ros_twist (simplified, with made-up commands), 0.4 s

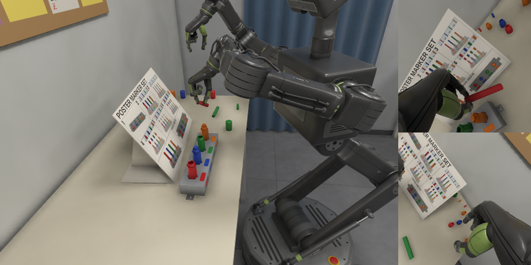R 339 -425 306, 1 -1 -100, 100 9 0, 27, tips 15 18 125, 15 76 126, 7 44 74, -10 40 66, -21 39 60. L 390 -156 176, 9 16 -98, -88 47 0, 4, tips 15 -31 125, 16 -57 126, 7 -44 67, -10 -42 59, -22 -41 54. Base. Camera 544 728 599, -13 -84 -53, -98 20 -8

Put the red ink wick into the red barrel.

right_twist: {linear: {x: 0.000, y: 0.000, z: 0.000}, angular: {x: 0.00, y: 0.00, z: 0.00}}
right_gripper: {position: 0.027}
right_thumb: {thumb_x: 0.000, thumb_y: 0.000, thumb_z: 0.000}
right_index: {index_x: 0.000, index_y: 0.000, index_z: 0.000}
right_middle: {middle_x: 0.000, middle_y: 0.000, middle_z: 0.000}
right_ring: {ring_x: 0.000, ring_y: 0.000, ring_z: 0.000}
right_little: {little_x: 0.000, little_y: 0.000, little_z: 0.000}
left_twist: {linear: {x: 0.057, y: 0.163, z: 0.090}, angular: {x: 0.60, y: -0.31, z: -0.04}}
left_gripper: {position: 0.000}
left_thumb: {thumb_x: 0.000, thumb_y: 0.000, thumb_z: 0.000}
left_index: {index_x: 0.000, index_y: 0.000, index_z: 0.000}
left_middle: {middle_x: 0.000, middle_y: 0.000, middle_z: 0.000}
left_ring: {ring_x: 0.000, ring_y: 0.000, ring_z: 0.000}
left_little: {little_x: 0.000, little_y: 0.000, little_z: 0.000}
cmd_vel: {linear: {x: 0.000, y: 0.000}, angular: {z: 0.000}}
